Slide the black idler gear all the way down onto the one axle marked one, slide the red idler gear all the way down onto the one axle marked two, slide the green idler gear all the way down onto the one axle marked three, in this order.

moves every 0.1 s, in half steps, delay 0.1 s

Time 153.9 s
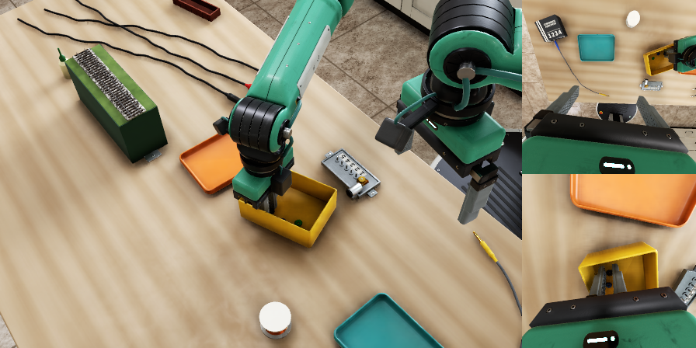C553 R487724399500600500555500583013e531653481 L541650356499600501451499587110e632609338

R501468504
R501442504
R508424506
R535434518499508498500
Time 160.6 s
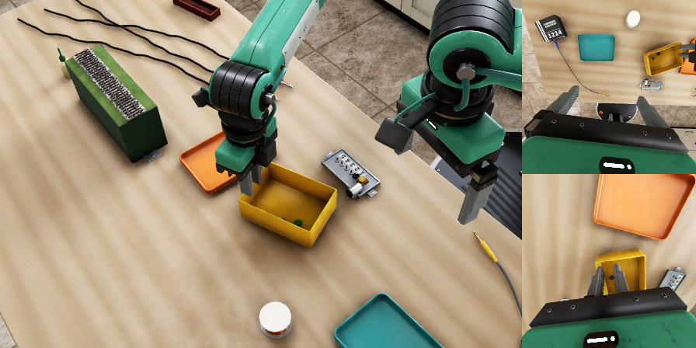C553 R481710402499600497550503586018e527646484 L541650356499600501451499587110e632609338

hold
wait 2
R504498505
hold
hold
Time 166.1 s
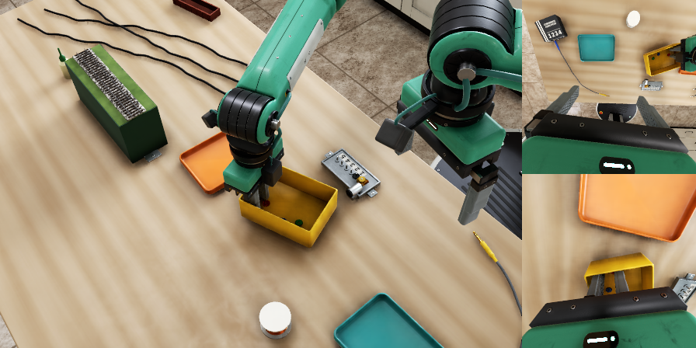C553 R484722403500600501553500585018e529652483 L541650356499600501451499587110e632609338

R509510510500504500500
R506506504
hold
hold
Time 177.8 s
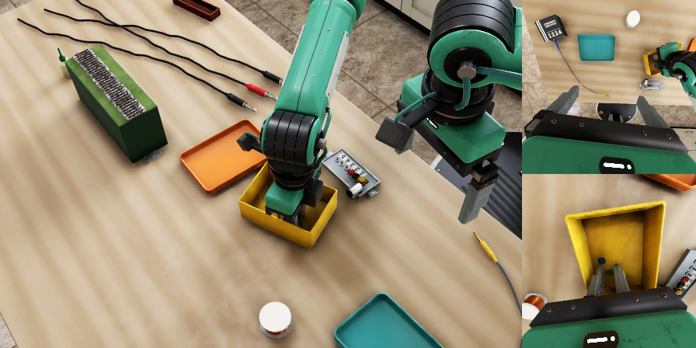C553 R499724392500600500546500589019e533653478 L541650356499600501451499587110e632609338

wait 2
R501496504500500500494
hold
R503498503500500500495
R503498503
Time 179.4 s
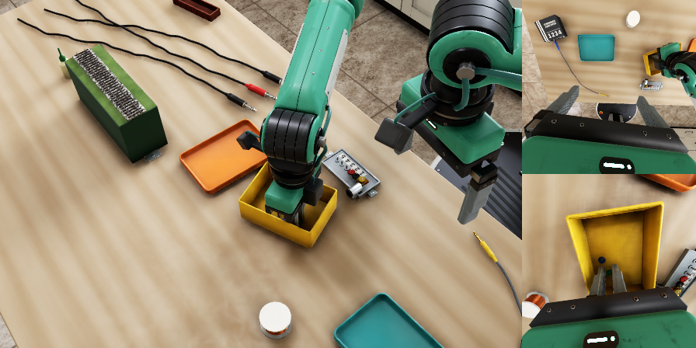C553 R499723392500600500546500589013e532653479 L541650356499600501451499587110e632609338

R504432507
R520432523502508499500
R537450547502516499500
R550476568502524499500
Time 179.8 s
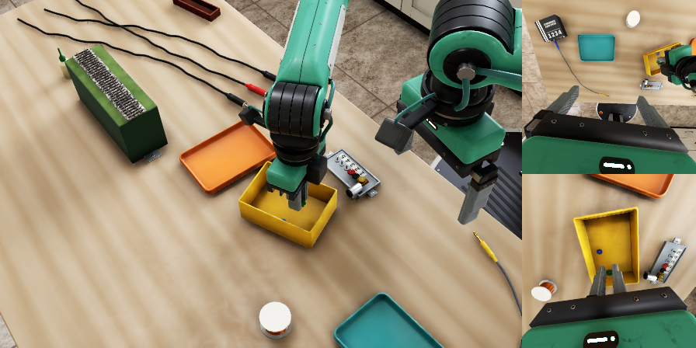C553 R502710395500600500549500587013e528647483 L541650356499600501451499587110e632609338

R557496578499528498500
R563508582501530497500
R563510582501530497500
R559516575501528497500
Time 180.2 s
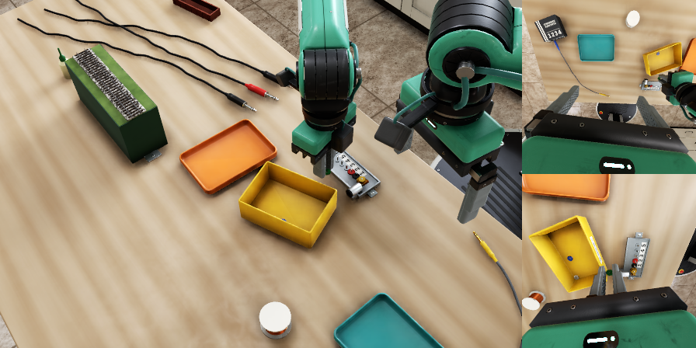C553 R513709411499600500565501576013e520646501 L541650356499600501451499587110e632609338

R548526562501522497500
R532534538501514497500
R515538520
R505532509500502500500
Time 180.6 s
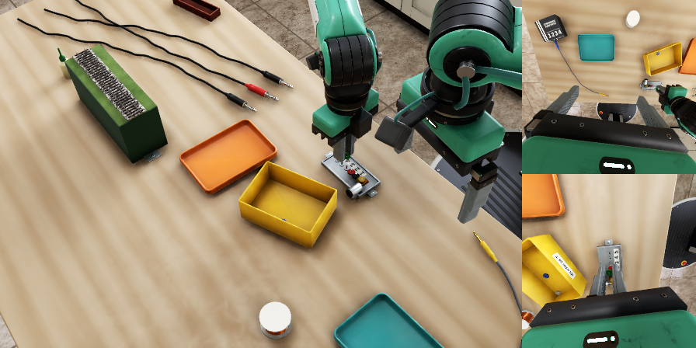C553 R522715421500600500575500566013e517649513 L541650356499600501451499587110e632609338

R503524503
hold
hold
R501498502
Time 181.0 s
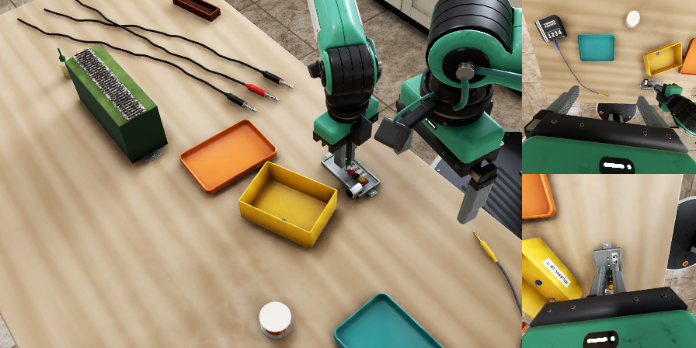C553 R522719422500600500575500566013e517652514 L541650356499600501451499587110e632609338

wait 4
R502498499
hold
hold
hold
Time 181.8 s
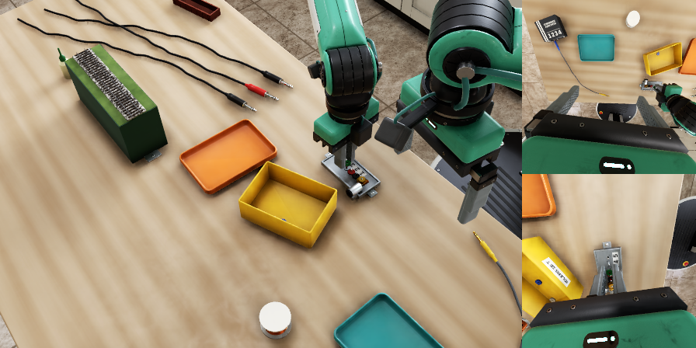C553 R522719422500600500575500566013e517652513 L541650356499600501451499587110e632609338

R501500502
R501502504
R501504504
R501504502
R501504502
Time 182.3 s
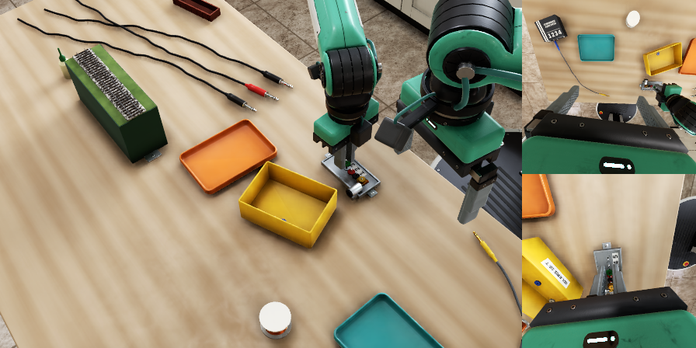C553 R522720422500600500575500566013e517652513 L541650356499600501451499587110e632609338

R501504502
R501506502
R501508502
R501508502
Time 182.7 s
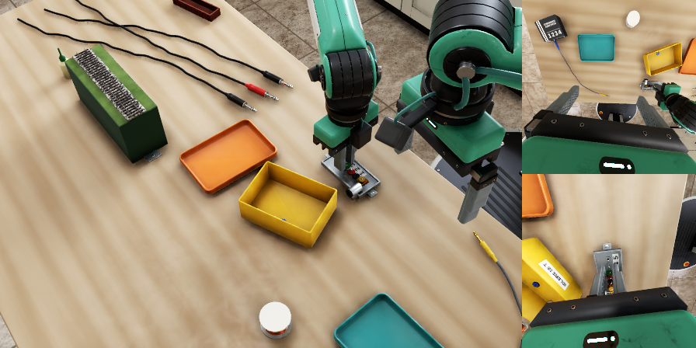C553 R522722422500600500575500566013e517653513 L541650356499600501451499587110e632609338

R501508502
hold
hold
R501500502500502500510
R501500502500502500506
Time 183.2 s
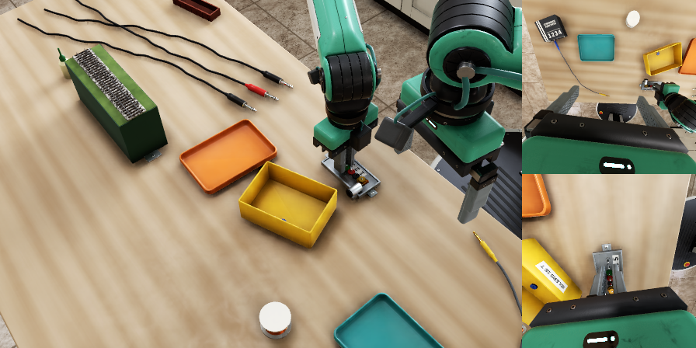C553 R522723422500600500575500566013e517654513 L541650356499600501451499587110e632609338

hold
hold
hold
hold
R501484502
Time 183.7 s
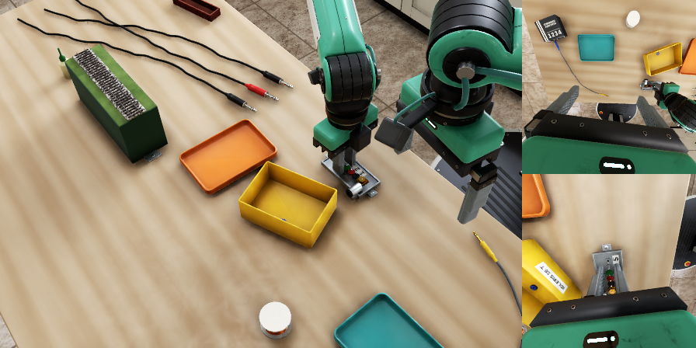C553 R522723422500600500576500565019e517654513 L541650356499600501451499587110e632609338

R501466502
R501438502
R503416501
R503402501
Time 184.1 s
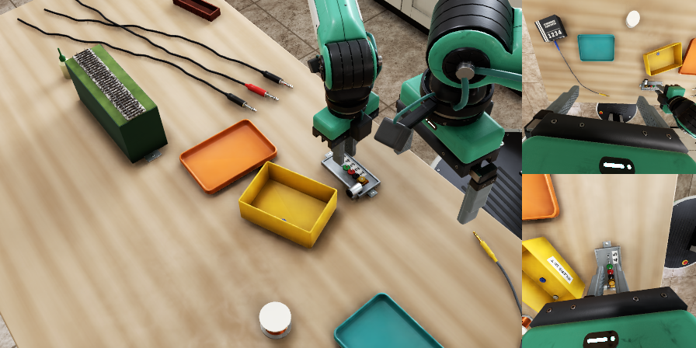C553 R522714422500600500576500565019e517651514 L541650356499600501451499587110e632609338

R503406501
R501428502
R501454502
R501476502
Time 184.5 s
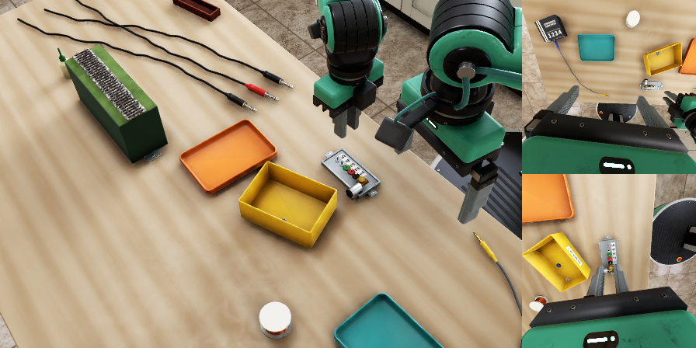C553 R522697422500600500576500565019e516642514 L541650356499600501451499587110e632609338

hold
hold
hold
hold
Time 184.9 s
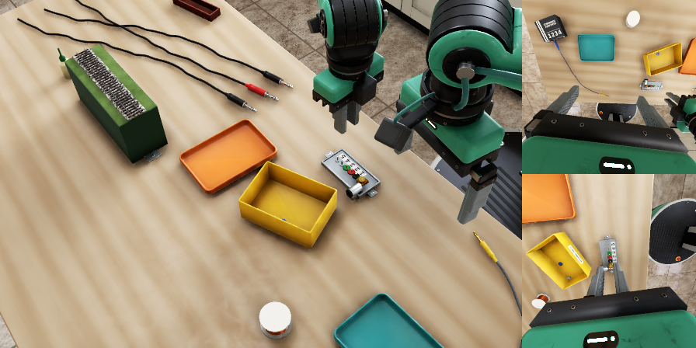C553 R522695422500600500576500565019e515640514 L541650356499600501451499587110e632609338

hold
hold
hold
hold
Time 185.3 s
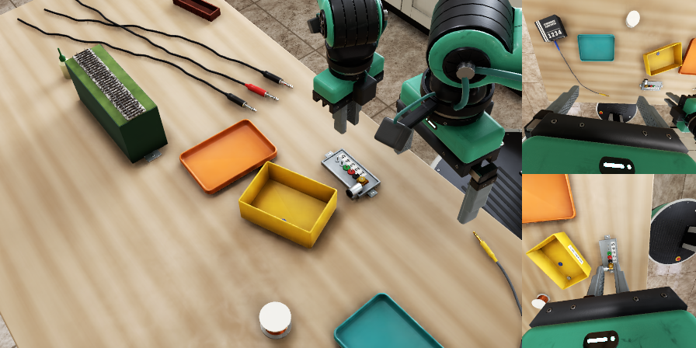C553 R522695422500600500576500565019e516640514 L541650356499600501451499587110e632609338

done
